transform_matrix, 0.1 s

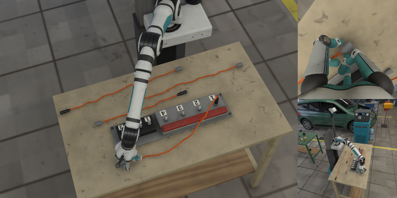R 675 -416 820, 0 -22 -98, -100 3 0, 31, tips 0 -31 146, -19 6 94, 12 16 147, -12 16 147, -26 -9 108. Base. Camera 1511 -444 2618, -53 11 -84, 27 96 -4
matrix: -0.032 -0.999 -0.003 0.675 -0.975 0.032 -0.219 -0.416 0.218 -0.004 -0.976 0.820; gripper: 0.031; thumb: 0.000 -0.031 0.146; index: -0.019 0.006 0.094; middle: 0.012 0.016 0.147; ring: -0.012 0.016 0.147; little: -0.026 -0.009 0.108
base: 0.000 0.000 0.000

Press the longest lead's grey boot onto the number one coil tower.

matrix: -0.031 -1.000 -0.003 0.676 -0.975 0.030 -0.219 -0.415 0.219 -0.004 -0.976 0.819; gripper: 0.032; thumb: 0.000 -0.030 0.146; index: -0.020 0.007 0.093; little: -0.026 -0.008 0.109
